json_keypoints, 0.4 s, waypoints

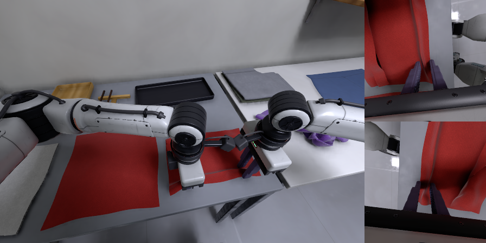R 351 -198 13, 0 0 -100, 98 19 0, 24. L 318 -12 13, 0 0 -100, -98 -19 0, 24. Base. Head 0 48. Camera 148 0 468, 67 0 -74, 0 -100 0
{"right": {"points": [350.8, -198.5, 133.2, 329.0, -202.1, 13.2, 372.7, -193.8, 13.2]}, "left": {"points": [318.2, -11.1, 133.2, 296.3, -15.7, 13.2, 339.8, -7.5, 13.2]}, "base": [0.0, 0.0, 0.000], "head": [-0.001, 0.839]}

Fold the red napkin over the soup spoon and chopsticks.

{"right": {"points": [351.1, -199.0, 130.2, 329.3, -202.3, 10.2, 372.9, -194.0, 10.2]}, "left": {"points": [318.5, -11.0, 130.2, 296.6, -15.6, 10.3, 339.9, -7.4, 10.1]}, "base": [0.0, 0.1, 0.000]}
